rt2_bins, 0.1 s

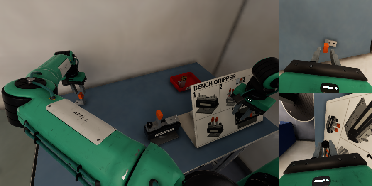R 444 1 186, 5 -5 -100, 71 70 0, 24. L 560 763 101, 1 0 -100, -8 100 0, 34. Base. Camera 40 334 648, 71 12 -70, 15 -99 -2

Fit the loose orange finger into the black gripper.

0 128 128 128 128 128 128 255 128 127 119 128 128 128 175 128 128 128
